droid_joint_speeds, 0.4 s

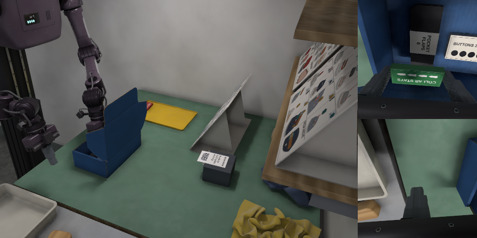R joints -27 12 9 115 -37 -65 37, 376 -268 133, 34 1 -94, -1 100 0, 0. L joints 13 5 -50 80 -13 -69 62, 446 -57 89, 28 -10 -95, 3 99 -10, 87. Torso joints 931. Base. Camera 1123 -863 823, -35 79 -50, 90 42 4

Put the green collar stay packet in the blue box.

[0.00, 0.00, 0.00, 0.00, 0.00, 0.00, 0.00, 1.00, 0.23, -0.07, -0.56, -0.50, 0.49, 0.20, 0.10, 0.29, 0.000, 0.000, 0.000, 0.000]
